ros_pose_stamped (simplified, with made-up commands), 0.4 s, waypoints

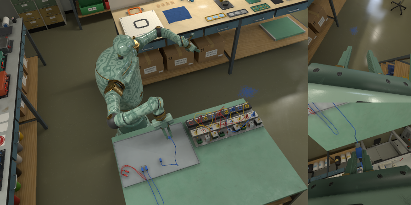R 492 -553 428, 38 -37 -85, 84 52 15, 14. L 549 426 261, 56 45 -69, 61 -79 -2, 40. Base. Camera 683 -1288 1640, -21 61 -77, 97 21 -9
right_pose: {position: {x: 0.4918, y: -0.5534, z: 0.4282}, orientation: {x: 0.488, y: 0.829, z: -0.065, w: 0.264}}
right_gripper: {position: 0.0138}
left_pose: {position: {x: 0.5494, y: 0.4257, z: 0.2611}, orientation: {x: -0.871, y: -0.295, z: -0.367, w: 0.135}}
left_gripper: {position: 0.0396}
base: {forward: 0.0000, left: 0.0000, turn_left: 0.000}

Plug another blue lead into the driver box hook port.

right_pose: {position: {x: 0.5561, y: -0.5065, z: 0.5411}, orientation: {x: 0.379, y: 0.793, z: -0.195, w: 0.436}}
right_gripper: {position: 0.0004}
left_pose: {position: {x: 0.5494, y: 0.4260, z: 0.2611}, orientation: {x: -0.872, y: -0.295, z: -0.367, w: 0.134}}
